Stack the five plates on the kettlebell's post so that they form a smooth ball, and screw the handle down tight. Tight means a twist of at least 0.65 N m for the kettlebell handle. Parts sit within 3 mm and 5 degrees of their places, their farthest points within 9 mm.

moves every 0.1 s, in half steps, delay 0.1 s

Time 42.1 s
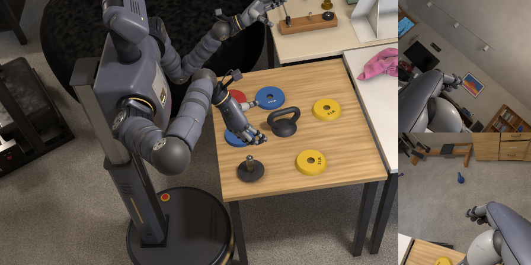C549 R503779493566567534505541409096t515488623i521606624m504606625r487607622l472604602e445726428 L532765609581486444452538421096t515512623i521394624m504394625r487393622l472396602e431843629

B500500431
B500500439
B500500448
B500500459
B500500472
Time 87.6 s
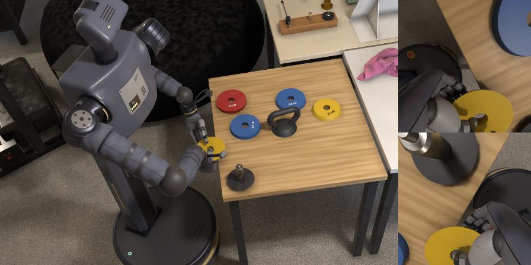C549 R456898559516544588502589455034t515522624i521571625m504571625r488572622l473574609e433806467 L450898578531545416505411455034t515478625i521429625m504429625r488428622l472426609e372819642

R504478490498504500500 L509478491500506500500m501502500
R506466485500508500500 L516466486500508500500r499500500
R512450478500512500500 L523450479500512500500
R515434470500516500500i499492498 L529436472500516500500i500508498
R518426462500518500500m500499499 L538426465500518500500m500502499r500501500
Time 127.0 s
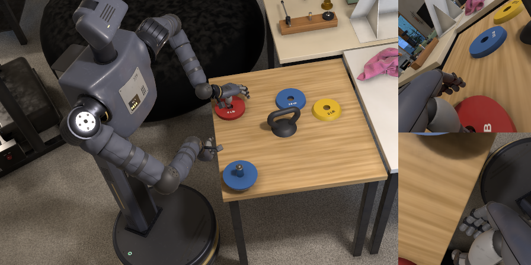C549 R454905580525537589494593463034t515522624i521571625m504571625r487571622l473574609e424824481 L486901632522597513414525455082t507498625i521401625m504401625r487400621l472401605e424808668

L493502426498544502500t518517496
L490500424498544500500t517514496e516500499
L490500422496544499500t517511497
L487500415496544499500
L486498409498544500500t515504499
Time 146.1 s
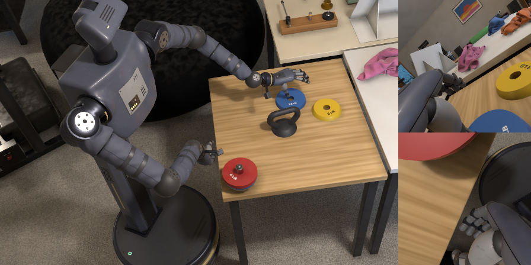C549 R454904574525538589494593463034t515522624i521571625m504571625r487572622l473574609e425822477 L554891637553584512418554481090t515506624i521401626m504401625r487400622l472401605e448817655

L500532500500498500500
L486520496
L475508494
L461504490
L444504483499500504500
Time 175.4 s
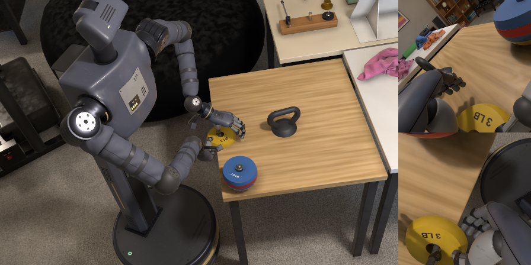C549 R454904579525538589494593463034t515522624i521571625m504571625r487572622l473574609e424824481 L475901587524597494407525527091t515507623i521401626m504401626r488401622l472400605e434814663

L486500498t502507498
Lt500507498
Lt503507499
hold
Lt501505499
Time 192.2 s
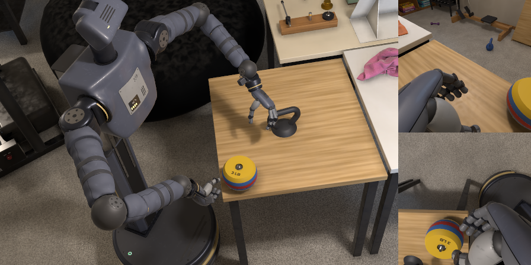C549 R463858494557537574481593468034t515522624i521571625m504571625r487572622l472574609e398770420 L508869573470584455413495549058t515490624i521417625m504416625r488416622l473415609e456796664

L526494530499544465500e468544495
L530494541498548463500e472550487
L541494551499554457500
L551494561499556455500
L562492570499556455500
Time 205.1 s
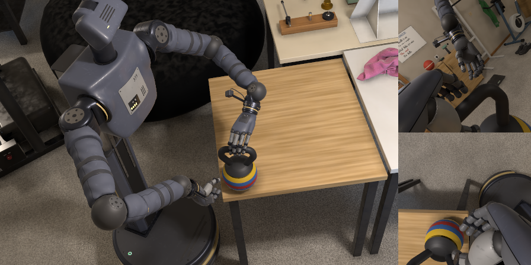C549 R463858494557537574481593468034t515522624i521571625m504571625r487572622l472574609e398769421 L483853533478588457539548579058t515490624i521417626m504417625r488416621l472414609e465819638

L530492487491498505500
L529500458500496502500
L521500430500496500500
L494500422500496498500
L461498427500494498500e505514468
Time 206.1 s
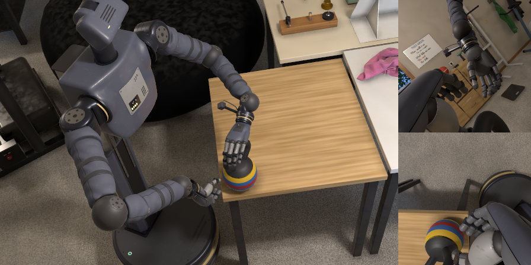C549 R463859494557537574480593468034t515522624i521571625m504571625r487572622l472574609e398769421 L476849517480582447531557576053t504485624i521417626m504417625r488416621l472414609e464825632

L505506588500494502500t513507501
L546506568500494502500t510509500
L573504538500494502500t505508500
L582504496500494500500t500508500
L577502463500494500500t495509500
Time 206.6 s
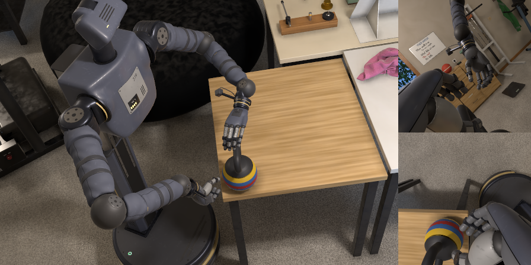C549 R463858494557537574481593468034t515522624i521571625m504571625r487572622l472574609e398769421 L479850534481582446527557577051t523483624i521417626m504417625r488416621l472414609e458819645

L549502435500494500500t493508500
L517500418500494498500t492503500
L476500421500494498500t491498500e517514458
L442498440500494498500t492493500
L421496476500494500500t495490500
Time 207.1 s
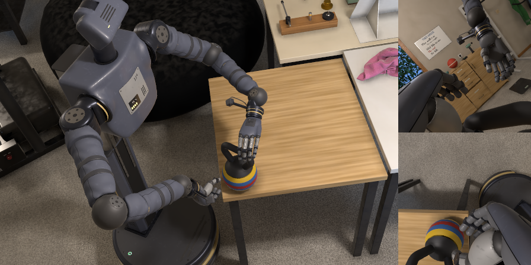C549 R463858494557537574480593468034t515522624i521571625m504571625r487572622l472574609e398770421 L488851519484582445522557579067t517499624i521417626m504417625r488416621l472414609e465824632

L413496511498494500500t500489500
L428498547t507490501
L448504577502496502500
L488508587501492504500t514505502
L528510581499492504500t514511502
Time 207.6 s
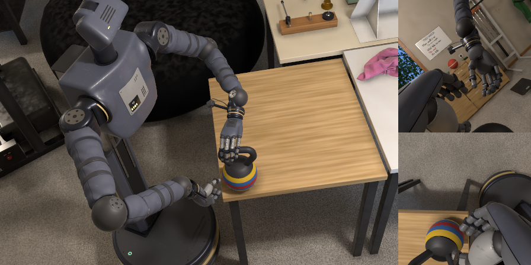C549 R463858493557537574481593469034t515522624i521571625m504571625r487572622l472574609e398769420 L473849523488582445520557580045t505477623i521417626m504417625r488416621l472414609e459821642

L563510552500494502500t513514501
L582506517500494502500t508514500
L579502474500494500500t501512500
L562502443500494500500t497509500e539518441
L528500425500494500500
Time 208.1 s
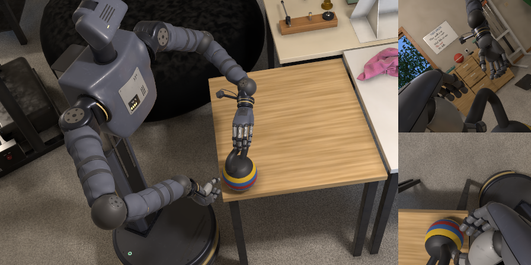C549 R463858494557537574481593468034t515522624i521571625m504571625r487572622l472574609e398770421 L487850532490582444514557581061t527493624i521417626m504417625r488416621l472414609e458820645

L492500420500494498500t494497500
L452498434500494498500t493493500
L424496456498494500500t492490500
L414494495498494500500t496489500
L416496533500496502500t503490500
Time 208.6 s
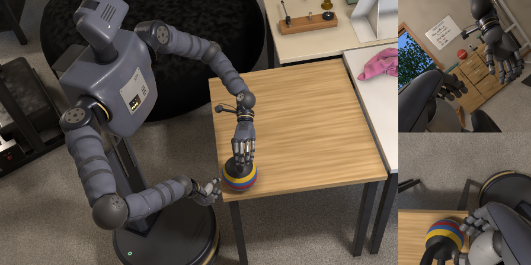C549 R463858494557537574480593468034t515522624i521571625m504571625r487572622l472574609e399769421 L484851515494582444510557582065t510497623i521417626m504417625r488416621l472414609e463824635

L437502567500494502500t510496501
L472508589500492502500t512504501
L517510584t512509502
L553510565502494502500t509512501
L577504526500494502500t505511501
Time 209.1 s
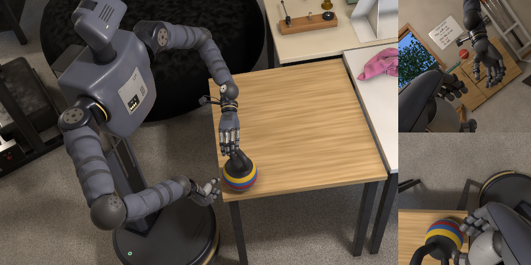C549 R463858494557537574481593468034t515522624i521571625m504571625r487572622l472574609e398769421 L475850530496582443507557582050t516482624i521417626m504417625r488416621l472414609e455816651

L582502491500494502500t500510500
L568500456500494500500t495508500e536522451
L545502430500494498500e542522440
L506500420500494498500t492498500e535520445
L467498424500494500500t491493500e521516457
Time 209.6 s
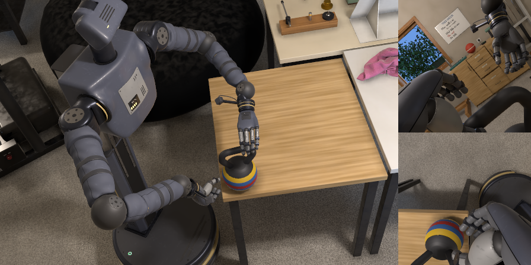C549 R463858494557537574481593468034t515522624i521571625m504571625r487572622l472574609e398769421 L492851526498582443502557582067t522499624i521417626m504417625r488416621l472414609e461819643

L433498449498494500500t493491500e500512484
L414496481498494500500t498489500
L415496523t504490501
L426502557500494502500t512495502
L459508581500492502500t513503502
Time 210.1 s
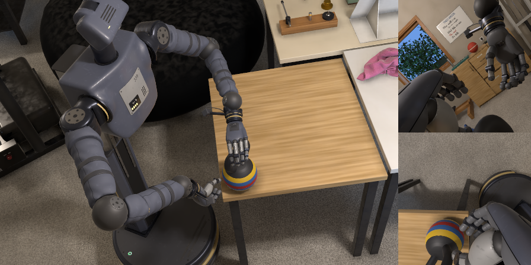C549 R463858494557537574480593468034t515522624i521571625m504571625r487572622l472574609e398769420 L479850516502582443499557582051t503483623i521417626m504417625r488416621l472414609e461821641

L494510588t514509502
L535512572502494502500t511512501
L563510548502492502500t507514500
L557504521t500513500
L540500504t496509499
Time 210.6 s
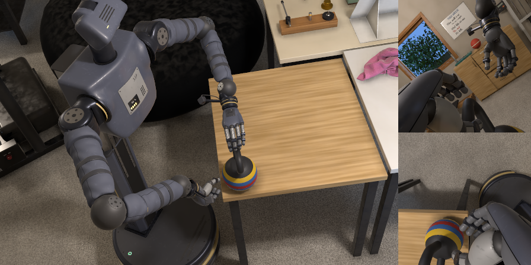C549 R463858494557537574481593468034t515522624i521571625m504571625r487572622l472574609e398770421 L481851534505582443494557582054t523486625i521417626m504417625r488416621l472414609e459807656

L516498500500498500500t495505500
L500498502t494502500
Lt493500500
L496500501t493498500
Lt494496500
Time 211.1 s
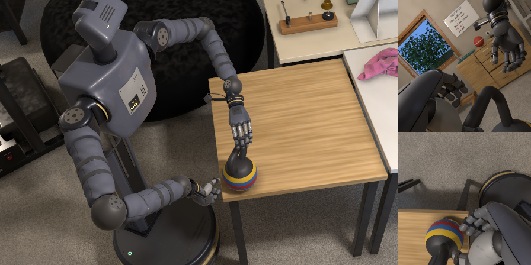C549 R463858494557537574481593468034t515522624i521571625m504571625r487572622l472574609e398769421 L485851535505582443492557582064t519496624i521417626m504417625r488416621l472414609e459808655

L500500500t494495500
hold
L501504496506498501500t495494499
L499506494512498502500t496494499
L497508491516496502500t497494499
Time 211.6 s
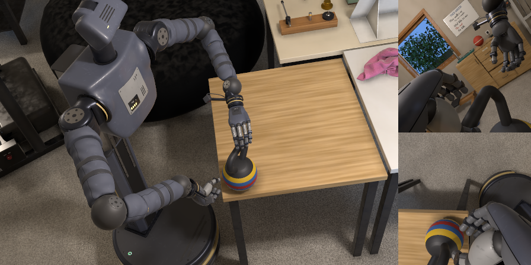C549 R463858494557537574481593468034t515522624i521571625m504571625r487572622l472574609e398770421 L485852535505583445491555583061t514493624i521417626m504417625r488416621l472414609e461806655

L496512487524492504500
L497516483532488505500t498495500
L500520484538486506500t500496500
L500520486538486506500
L500518488532486505500t502500501
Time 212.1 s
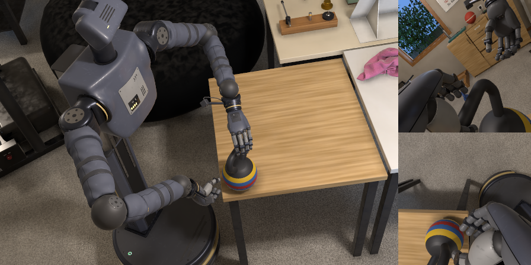C549 R463858494557537574481593468034t515522624i521571625m504571625r487572622l472574609e398770421 L484856533505594467483533593055t512487624i521417626m504417625r488416621l472414609e461814648

L498514490526490502500t503503501
L497508493516510500500
L498502498506528501500
L500500500500536500500
L500500500500538500500
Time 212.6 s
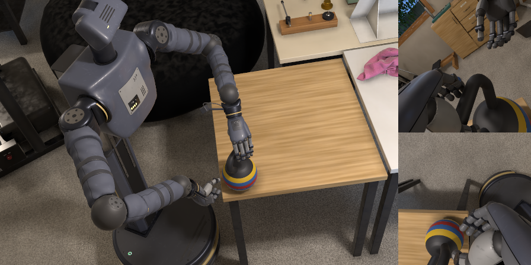C549 R463858494557537574481593468034t515522624i521571625m504571625r487572622l472574609e398769421 L484859531503599486485514598057t515489625i521417626m504417625r488416621l472414609e466818640

L500500498500540500500e524486488
L500500498500540500500
L500500498500538500500
L500500500500538500500t498500500
L500500500500538500500
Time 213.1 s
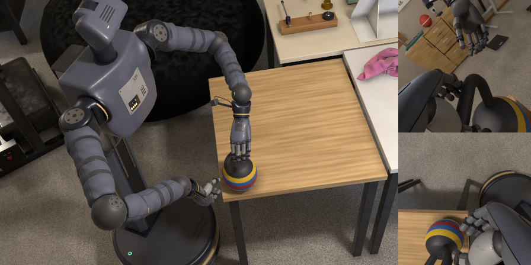C549 R463858494557537574481593468034t515522624i521571625m504571625r487572622l472574609e398770421 L483859531498599486520514597058t516490625i520416626m504417625r488416621l472414609e472814637

L500500500500540500500
L498500498500540500500t498500500i501501500
L498500498500538500500
L500500500500538500500t498499499
L500500500502538500500i501501499
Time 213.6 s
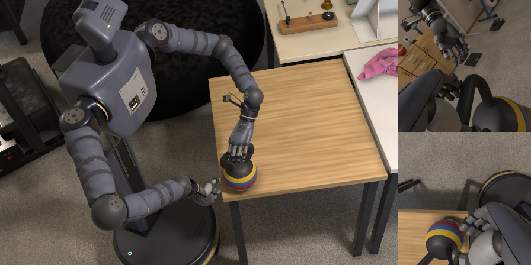C549 R463858494557537574481593468034t515522624i521571625m504571625r487572622l472574609e398770421 L483859530493599487553514584059t515491625i521417626m504417625r488416621l472414609e477814629

L498500500502540500500
L498500500500540500500
L498500500500540500500t497499500i502501500
L498500502500540498500
L498500502500542500500t491498500i503502501
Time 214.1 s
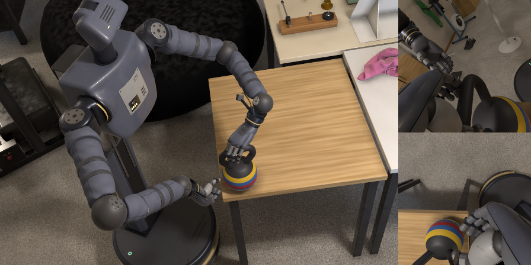C549 R463858494557537574481593468034t515522624i521571625m504571625r487572622l472574609e398770421 L483859530489599491578514560059t521491624i518416624m504417625r488416621l472414609e481814619

L496500501500544500500t487498500i505503501
L495500503500546500500t486498500i507504501e519486454
L495502503500548500500t480497500i509504501
L495502505500550500500t483496500i507502501
L497502506500550500500t486492500i505504500m501502499
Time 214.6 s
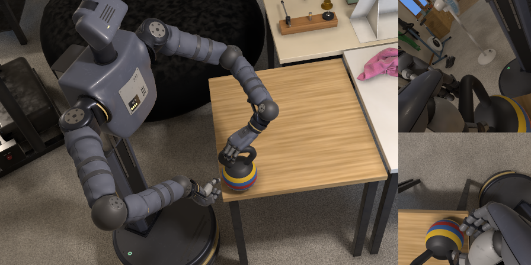C549 R463858494557537574481593468034t515522624i521571625m504571625r487572622l472574609e398769421 L483859530488599495593513533060t529491624i516414625m503417625r488416621l472414609e485811609

L497502504500552500500t486487499i505507500m501504499
L497502504500554500500t486484499i506509500m501505499e514484448
L497502506502554500500t483487500i507509501m501504500
L497502506502550500500t482492501i507507501m502502500e512480451
L497500504500538502500t481496501i507507501
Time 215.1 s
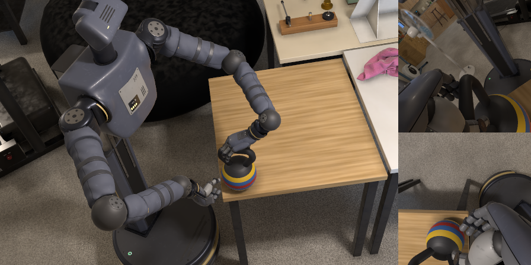C549 R463858494557537574481593468034t515522624i521571625m504571625r487572622l472574609e398770421 L482859530487599500599513499054t535485623i513413624m502418625r488416621l472414609e488809599

Lt481498501i508507501m502501500
Lt480498501i508506501
Lt481498501
L501502504500510500500t485498501i504506501m501501500
L502502502500498500500t486501501i504504501m501498501r500498500l500498500
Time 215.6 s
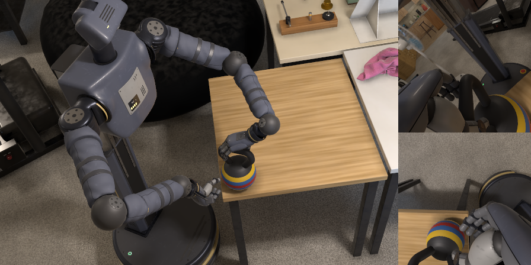C549 R463858494557537574481593468034t515522624i521571625m504571625r487572622l472574609e398769421 L482859530487599502598513487057t532487624i515412625m503417625r488416621l472414609e489807596

L502500502500486502500t486507501i503499501m501493501r500493500l500495499
L502500500500486502500t488512500i503494500m501489500r500490500l501494499
L502498500500490500500t491512500i502494500r500491500
L500496498500486500500t493510499i503494500l500497499
L500492498500478500500t495506499i504497500m500498500l499497499
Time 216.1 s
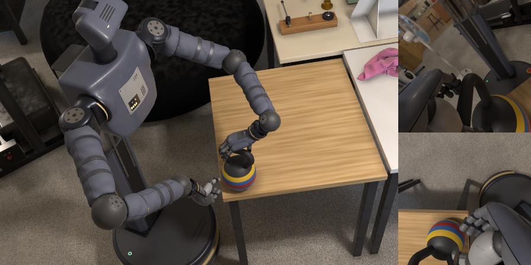C549 R463858494557537574481593468034t515522624i521571625m504571625r487572622l472574609e398769421 L482859531487599500599513498075t518498625i518407625m504408625r488407622l473407608e488808599

L500482500500472500500t496504499i502500500
L501470504498470500500t499500500
L500452510497480504500t501498500e507482535
L501434518499492508500t502497500
L502436539498500514500t502498500
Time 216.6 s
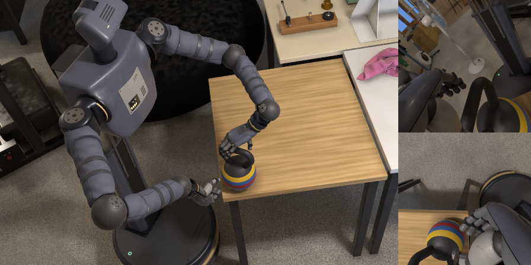C549 R463858494557537574481593468034t515522624i521571625m504571625r487572622l472574609e398769421 L482852531486599496597514520082t513503624i521406625m504406625r488405621l472405607e488807607

L503452561497502522500
L503468573496500526500
L503474569494500523500
L502482551495500517500
L501490531498500512500
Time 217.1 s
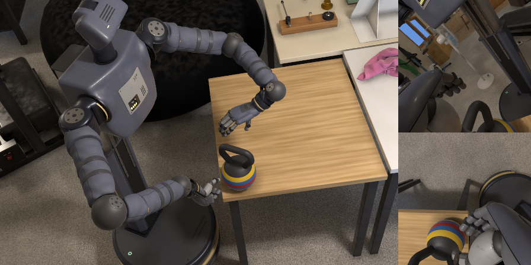C549 R463858494557537574481593468034t515522624i521571625m504571625r487572622l472574609e398769421 L483839546469595493593532519080t515501624i521406625m504406625r488405621l472404607e487803620

L500496512
hold
L500500500
hold
hold
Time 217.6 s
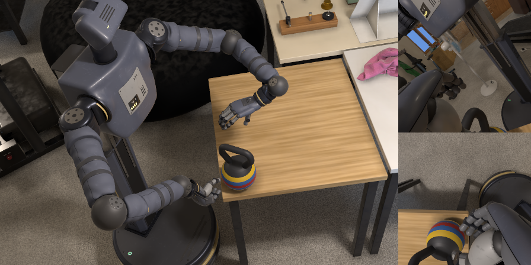C549 R463858494557537574481593468034t515522624i521571625m504571625r487572622l472574609e398769421 L483838550464593492591537519080t515501624i521406625m504406625r488405621l472404607e486803623

hold
hold
hold
hold
hold
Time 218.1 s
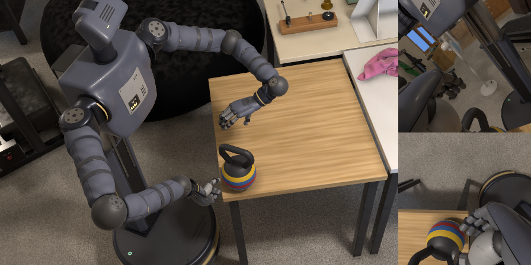C549 R463858494557537574481593468034t515522624i521571625m504571625r487572622l472574609e398769421 L483838550464593492591537519080t515501624i521406625m504406625r488405621l472404607e486803623

hold
hold
hold
